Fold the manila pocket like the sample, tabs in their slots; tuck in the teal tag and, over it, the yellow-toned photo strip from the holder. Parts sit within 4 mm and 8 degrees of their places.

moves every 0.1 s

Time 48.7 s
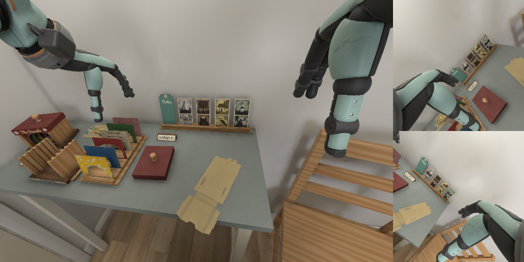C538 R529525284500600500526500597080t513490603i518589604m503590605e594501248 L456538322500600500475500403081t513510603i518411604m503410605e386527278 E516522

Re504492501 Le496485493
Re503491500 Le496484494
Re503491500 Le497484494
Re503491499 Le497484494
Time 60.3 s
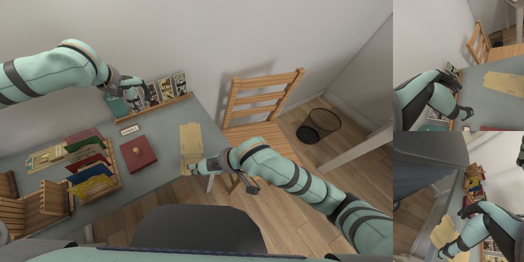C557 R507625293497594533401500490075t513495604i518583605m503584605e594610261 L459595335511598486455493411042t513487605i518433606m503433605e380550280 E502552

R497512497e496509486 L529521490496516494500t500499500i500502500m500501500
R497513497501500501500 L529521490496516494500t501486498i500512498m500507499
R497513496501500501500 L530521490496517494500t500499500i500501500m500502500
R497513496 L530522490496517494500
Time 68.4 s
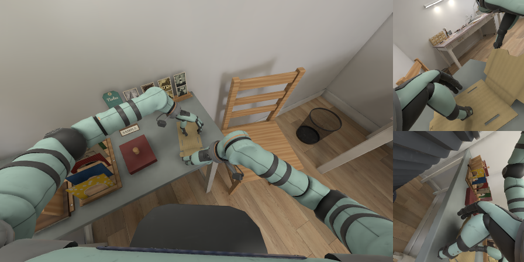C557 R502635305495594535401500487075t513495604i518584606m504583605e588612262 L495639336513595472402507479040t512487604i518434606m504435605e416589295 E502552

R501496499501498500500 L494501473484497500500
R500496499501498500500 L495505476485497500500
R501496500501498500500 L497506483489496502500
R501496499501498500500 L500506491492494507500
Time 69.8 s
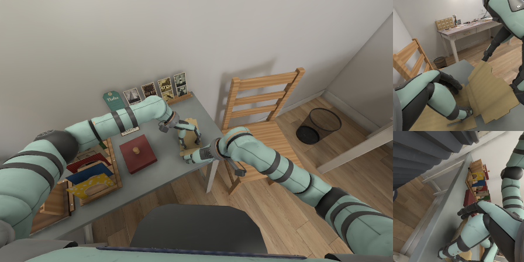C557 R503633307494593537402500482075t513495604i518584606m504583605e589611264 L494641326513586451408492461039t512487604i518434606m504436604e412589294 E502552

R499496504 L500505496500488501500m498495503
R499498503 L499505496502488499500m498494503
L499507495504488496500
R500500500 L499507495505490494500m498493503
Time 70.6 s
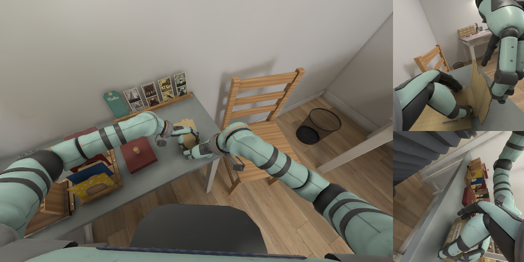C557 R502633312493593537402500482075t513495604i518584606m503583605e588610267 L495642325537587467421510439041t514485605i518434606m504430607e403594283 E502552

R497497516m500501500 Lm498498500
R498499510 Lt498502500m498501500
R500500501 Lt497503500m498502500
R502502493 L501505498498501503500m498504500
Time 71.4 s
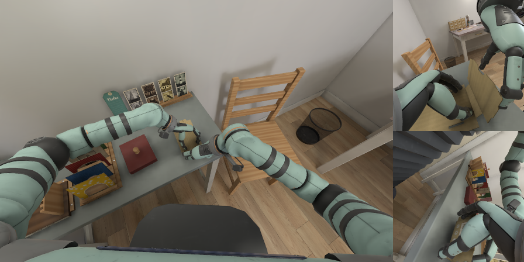C557 R502636311493593535402500482076t513495604i518584606m503584605e588610266 L495641325522587456414496450042t512488605i518434606m503433605e407590289 E502552

R499503503498500499500 L498491513507511503500
R499500503499500500500 L499489520512510500500m499503500
L499492525514509499500m501499500
L500496527514509499500m502498500
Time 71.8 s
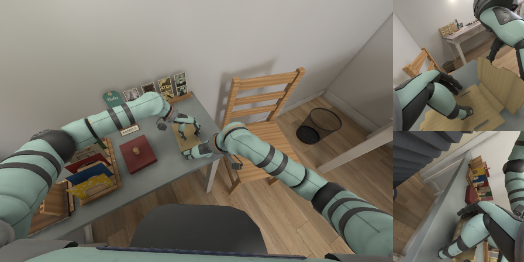C557 R502637312494594534402500482076t513495604i518584606m503584605e588610267 L494639335516594469407503463039t513487605i518434606m502436606e411588293 E502552

L500499528514509499500
R500499499 L500503527512507499500
L500507523508505500500
L499508514505503500500
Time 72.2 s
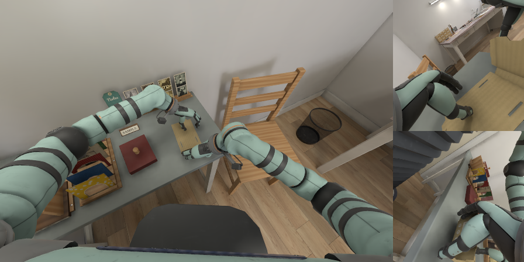C557 R502637312494594534402500482076t513495604i518584606m503584605e587610267 L494641346514597481404509473040t513487605i518434606m504435606e418589296 E502552

L499507506
L500504501
L500504499
Lt498500500
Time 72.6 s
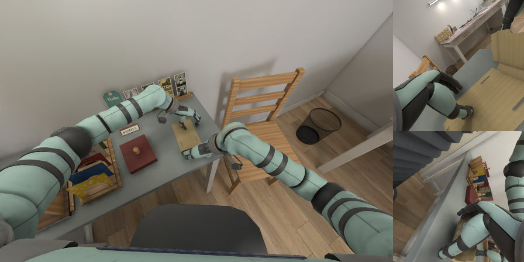C557 R502637312494594534402500482076t513495604i518584606m503584605e587610267 L494642348514597483404509474040t514487605i518434606m504435606e420589297 E502552

hold
Lt497500500
hold
Lt496500500
R500499500
Lt495500500
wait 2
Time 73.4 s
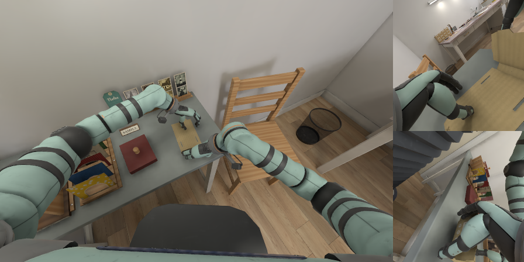C557 R502637312494594534402500482076t513495604i518584606m503584605e587610267 L494642348514598483404509474040t514487605i518434606m504435606e420589297 E502552

R501497506498495499500e498495509 Lt494499500
R502495513497489499500
R503494515497487499500
R502494515496489499500
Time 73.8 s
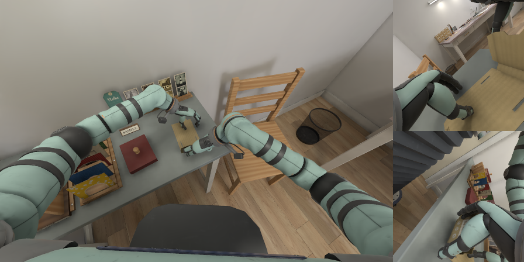C557 R502636317491595529405500469076t513495604i518584606m503584605e587606274 L494642348514598483404509474040t514487605i518434606m504435606e420589297 E502552

R499494516494493498500 Lt494499500
R495496516493498497500m500499500
R493500515492500497500 Lt493499499
R492503514492500497500
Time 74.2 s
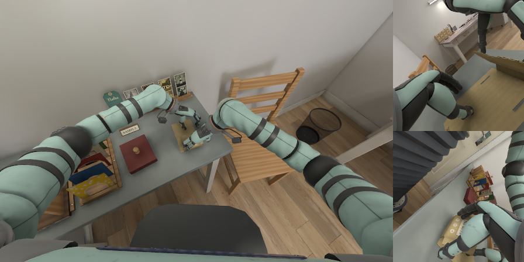C557 R501635323493598518407500463076t513495604i518584606m504584605e582600283 L494642348514598483404509474040t514487605i518434606m504435606e420589297 E502552

R490505511494500497500
R489506507495500498500
R489505503496500498500 Lt492499500
R489504501496501498500
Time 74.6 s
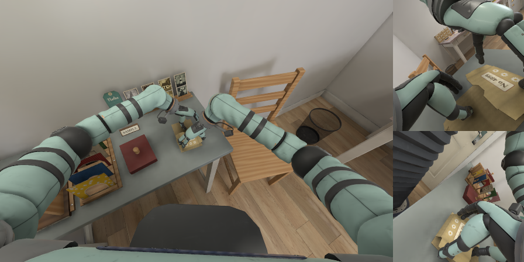C557 R496637326496599510407500463075t513495604i518584606m504582605e574598288 L494642348514598483404509474040t514487604i518434606m504435606e420589297 E502552

R492503500497501499500m500502500
R495502500498500499500
R497501501 Lt492499500
hold
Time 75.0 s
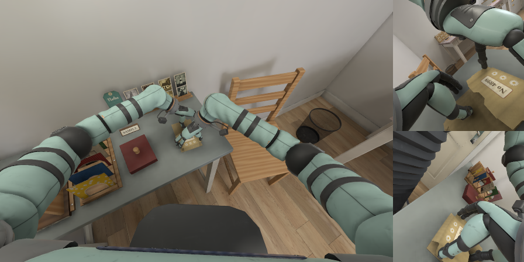C557 R494639326498600506407500463076t513495604i518584606m504584605e571597289 L494642348514598483404509474040t513487604i518434606m504435606e420589297 E502552

hold
Lt491499499
hold
R502502499
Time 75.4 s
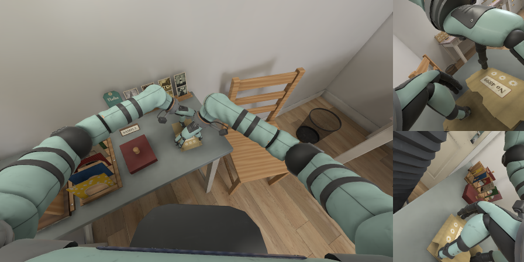C557 R493639326498600506407500463076t513495604i518584606m504584605e571597289 L494642348514598483404509474038t509485604i518434606m504435606e420589297 E502552

R503504498
R503504497 Lt496501500
R502504497500500499500m500498500 Lt497502500
R502504497t501499500
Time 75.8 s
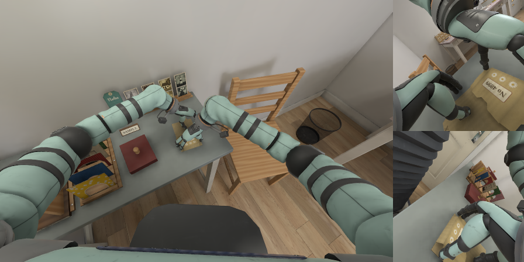C557 R494641325499600506407501463077t511495604i518584605m503585605e572598288 L494642348514598483404509474038t509485604i518434606m504435606e420589297 E502552

R502504498499500499500 Lt498503501
Rt503499501m501497501 Lt499504501
hold
R501501499t504501501 Lt500504501
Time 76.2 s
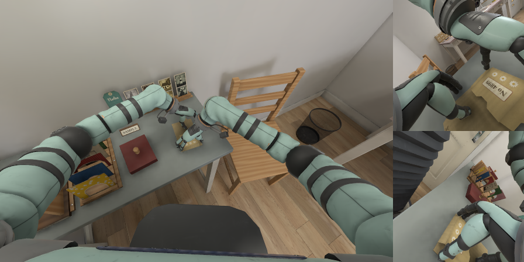C557 R495641325499600506407501463078t511493604i518584606m503585605e572598288 L494642348514598483404509474038t510485604i518434606m504435606e420589297 E502552

Lt500505501
Rt502503501i500499500m501498500 Lt500505500
Rt500508502i500496501m501497500 Lt501505500
hold
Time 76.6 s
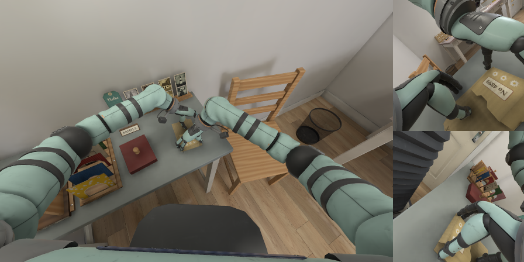C557 R495642325499600506407501463075t512495605i518582606m503584605e572598288 L494642348514598483404509474038t511486604i518434606m504435606e420589297 E502552

Lt501506500
Lt502506501
hold
Rt501504501
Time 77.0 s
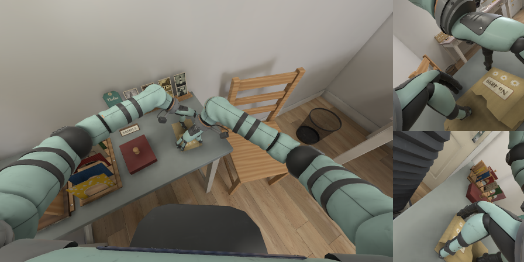C557 R495642325499600505407501464073t512497605i518580606m503584605e572598288 L494642348514598483404509474039t511486604i518434606m504435606e420589296 E502552

Lt503506501
Lt503506500
R500499499499501500500
R500495501497501499500 Lt504507500
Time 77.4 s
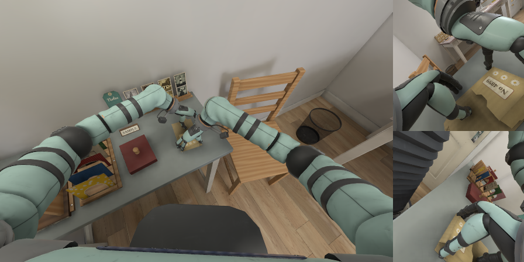C557 R495641325500600504407501464073t512497605i518580606m503584605e572598288 L494642348514598483404509474039t511486604i518434606m504435606e420589296 E502552

R499492502495501498500t500504501i500499500
R498492503495501498500
R498495505496500499500t500502500m500497500 Lt504507501
R498497507499500500500t501503500m500499500
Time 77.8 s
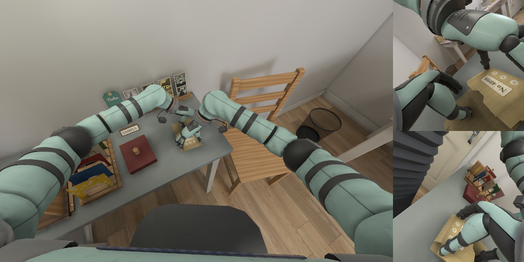C557 R494639327502600498406501465068t512500606i518579606m504582605e569595291 L494642348514598483404509474039t511486604i518434606m504435606e420589296 E502552

R497499508 Lt505507501
R497500508503500501500t500504500i500498500m500498500
R497502506505500502500t500504500 Lt505507501
R499504503504500502500t500501500i499500500m499499500
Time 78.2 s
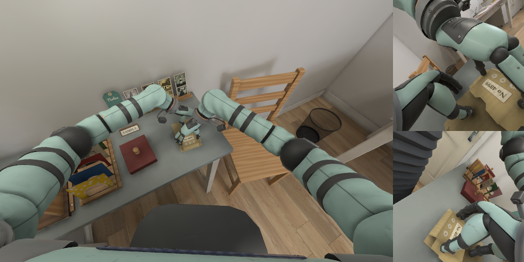C557 R493640330500600502406501465063t513504606i518578606m504581605e567595291 L494642348514598483404509474040t513487605i518434606m504435606e420589296 E502552

R500504500503500501500t500497500i500502500
R501504498t500495499m500501500
R501503497502500500500t500495499i500502499m500502500 Lt503507500
R501502496i500502499
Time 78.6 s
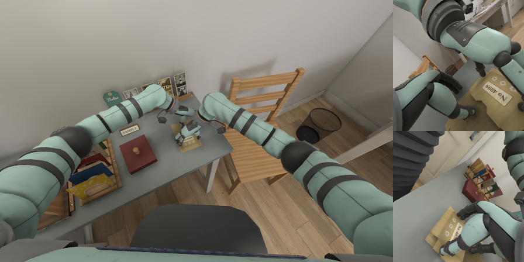C557 R493642330499600506406501465069t513499605i517580606m503582605e568596290 L494642348514598483404509474043t517490605i518434606m504435606e420589297 E502552

R502501495t500496499i500503499 Lt499504500
R502500495t500496499i501504499m500501500 Lt498503500
R502500496m500501500 Lt497502500
Rt500498500i501502500 Lt496502500
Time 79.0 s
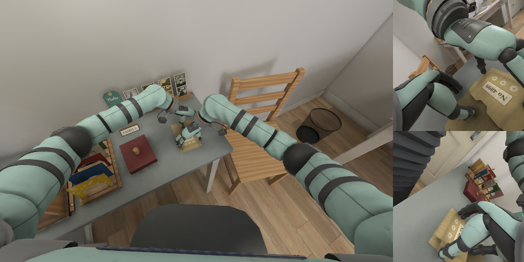C557 R494642328499600506406501465076t513495604i518585605m503584605e569597289 L494642348514598483404509474043t517490605i518434606m504435606e420589297 E502552

Lt495501500
R500499500500500500500 L500499500500500500500t495500500
Ri500499500 L500499500t494500500
Lt495499500
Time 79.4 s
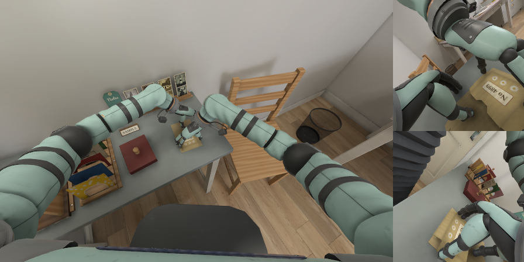C557 R494642328499600505406501465077t513495604i518585605m503584605e569597289 L494642348513598482404508474043t513490605i518434606m504435606e420589296 E502552

Ri500499501m501499501
Ri500499501 Lt497498500
Lt498498500
Ri500499500m500499500
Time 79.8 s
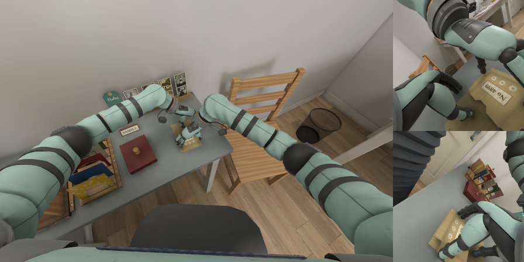C557 R494642328499600506406501465077t513495604i518585606m504584606e570597289 L494642348513598483404509474042t512489605i518434606m504435606e420589297 E502552

Ri500500499 Lt499497500
R501499498 L500502497
R500499497i500499500 L500504496500499499500
Ri500499500 L500505496t500498500
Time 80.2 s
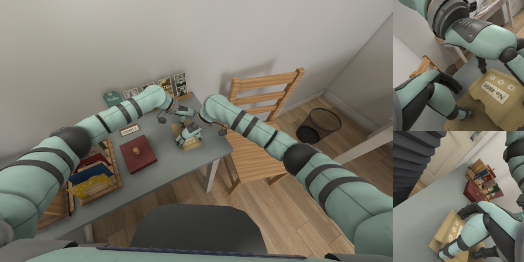C557 R493642328499600506406501465077t512494604i518584605m504583606e570597289 L493642348514598483404509473040t510487604i518434606m504435606e420589296 E502552

hold
Lt502499500
Lt503499500
Rt500501500
Rt500503500i500498500m500498499 Lt503499501
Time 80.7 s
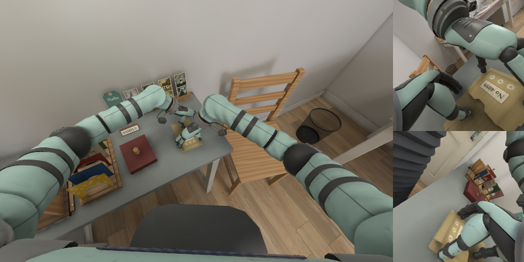C557 R493642328499600506406501465076t512494604i518584605m504583606e570597289 L493642348513598483404509473039t510487604i518434606m504435606e420589296 E502552

R501500499500498500500t500506501i500495501m500499500 Lt504499501
R501501500500497500500t500513502i500490501m500496500
R501501500500497500500t501519501i500486501m500494500
Rt500513501i500490501m500495500 Lt505500501
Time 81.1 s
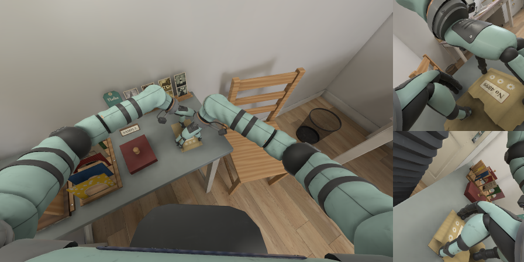C557 R494642328498600505408501462070t513498605i518580605m503581605e569597290 L493642348513598483404509474039t511486604i518434606m504435606e420589296 E502552

Rt500506501i500496501m500498501
R501500498t499505501
R502500497 Lt506500500
R503500495
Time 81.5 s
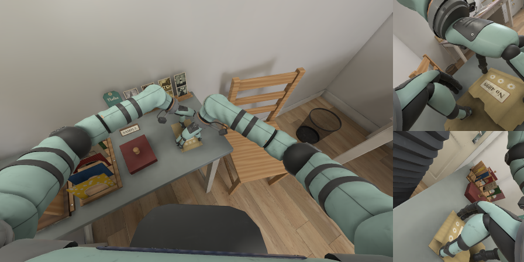C557 R494642327498600506408501461070t512498605i517580606m503581606e570597289 L493642348513598483404509474039t512486604i518434606m504435606e420589296 E502552

R503499494
R504499494
R503499495t502505500m500499499
R502500495 Lt500503501
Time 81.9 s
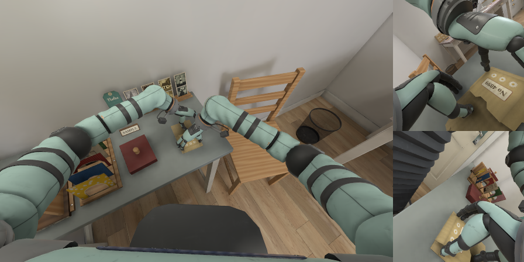C557 R495641325498600506408501461066t511500605i518578606m503580605e571598288 L493642348514598483404509474038t516485604i518434606m504435606e420589296 E502552

R502500495t503504500 Lt499503501
Rt504505501i500497500m500498500 Lt498503501
R501500498m500497501
Rt500505500i500497499m500498500 Lt497504500
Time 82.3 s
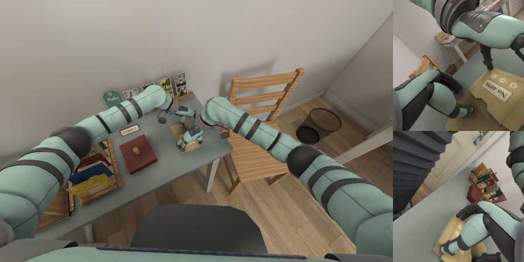C557 R495641324499600506408501461063t513502605i518576606m503580605e572598288 L493642348514598483404509473038t516485605i518434606m504435606e419589296 E502552

Ri500498500 Lt497504500
Ri500498500m501498500 Lt496504500
Rt499505500i500497500m501496500 L500504498t496504500
Rt500504500i500498500m501497500 Lt495505500
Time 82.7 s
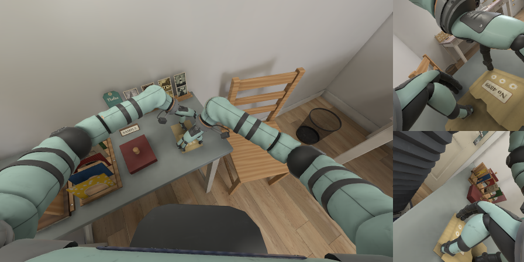C557 R495641324498600506408501461061t513503605i518574606m503579605e572598288 L494642348514598483404509473039t515486604i518434606m504435606e419589296 E502552

R500498499499499500500t500501500i500499500m500499500
R500497499498498500500t500499500i500502500m499501500 L499504498500500499500
R500494499t500497500i500503500m499503500 Lt494505501
R499491499t500497500i500504500m500504500
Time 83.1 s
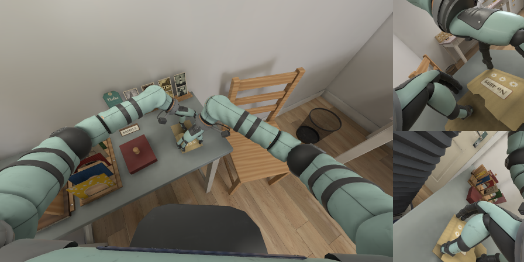C557 R495640324498600504408500460064t513502605i518576606m503580605e572597289 L494642348514597483404509473039t514486604i518434606m504435606e419589296 E502552

R500489498501499500500t500496500i500504500m500504500
R502488497503499501500t500496500i500504500m500504500 Lt494505500
R504489493505500502500 Lt493505500
R507491489506500503500
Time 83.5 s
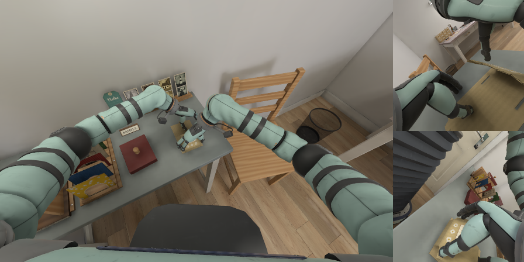C557 R496635322496599510409500459072t513497605i518580606m503585605e576597288 L494642348514597483404509473039t514486605i518434606m504435606e419589296 E502552

R511494487507500503500t500499500i500503500m500499500 Lt493506499
R514498487507500503500t500498500 Lt493506499
R515500488506500503500 Lt493506499
R515501491506500503500 L499504499t492506500
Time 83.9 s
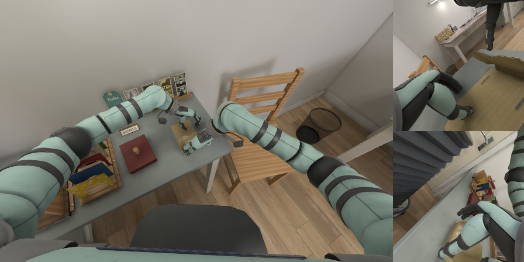C557 R501634317492598519409500459075t512496605i518583606m503584605e585600282 L494642348514597483404509473039t514487604i518434606m504435606e419589297 E502552

R510501495504500502500
R503500498
hold
hold
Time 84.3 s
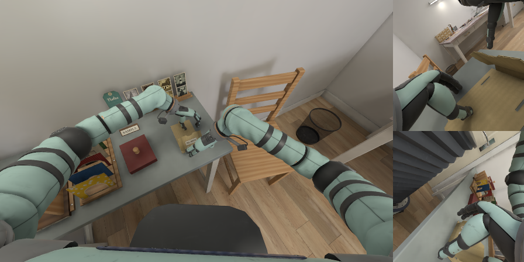C557 R504635316490597523409500459075t512495605i518583606m503584605e588602279 L494642348514597483404509473040t512488605i518434606m504435606e419589297 E502552

hold
hold
hold
R498497501500499500500t500504500i500496500m501495500 L499501498t496503500
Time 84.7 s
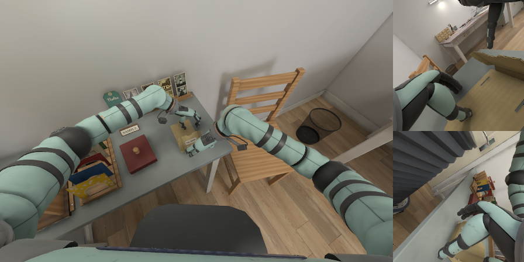C557 R504635316490597522409500459075t512495605i518583606m503584605e588602279 L494642348514598483404509473041t510488604i518434606m504435606e419589297 E502552

R495496503t500509500i500490500m501489500 L498498498500499499500t497503500
R494496503t500510499i500490499m500488500 L497496497499493498500t499502500
R495496501t500509499i500490499m500490500 L495495494498486498500t501500500
R496496500500500500500t500503500i500496500m500495500 L494494493498483499500t504497500
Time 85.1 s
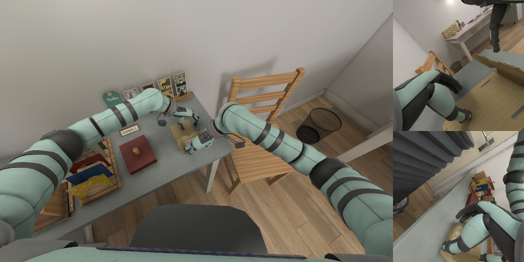C557 R502633316490597522409500458051t513507604i518571605m503571605e586601279 L492641346518597483409510460043t508490604i518434606m504435606e415589293 E502552

R496496500t500501500i500499500m500499500 L495495492498484499500t505497500
R495495503499500500500t500505500i500497500m500499500 L494498486496485497500t504497500
R493495505498500499500t500502500i500498500m500499500 L493500481495487496500
R491495505t500502500i500498500 L495502484496491497500
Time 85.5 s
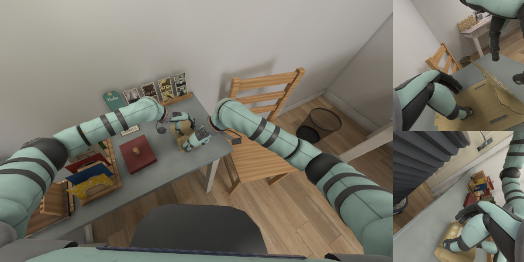C557 R499632318491597520409500458047t513509604i518569605m504570605e583599283 L490640341524595483419510442040t512488605i518434606m504435606e406590289 E502552

R492494505t500501500 L497504490498495498500
R494495505499500500500 L498506494499498499500
R495496505 L500506498
R495497508498500499500
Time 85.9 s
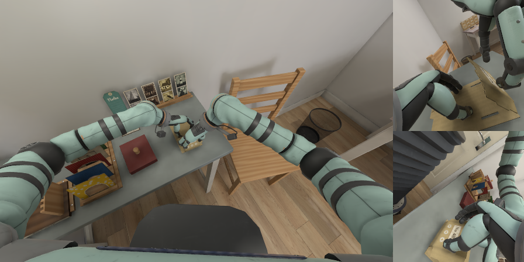C557 R496631321491598519409500458046t513510604i518568605m504569605e580598286 L489642339527595482422510438040t513487604i518434606m504435606e404591286 E502552

R494499512498500499500 L501504498
R493501514497500499500 L501504498500500500500
R494503512496500498500
R496505509497500498500
